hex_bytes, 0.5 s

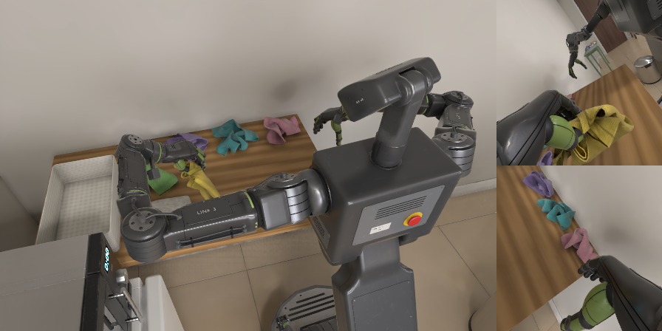R 257 853 997, 1 100 0, -67 1 74, 84, tips 15 -3 125, 21 96 126, 4 97 125, -13 97 121, -28 96 107. L -183 780 769, 29 94 16, -83 33 -45, 3, tips 17 -41 123, 21 -60 125, 4 -59 125, -12 -58 120, -27 -56 109. Base. Camera 1863, -2 71 71, 100 3 0

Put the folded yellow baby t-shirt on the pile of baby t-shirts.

8008008008008008002178008008008008008008008008008008008008008008008A99F878E7DC8C5A51FFF800800800800800800800800800800800800800800800800800800
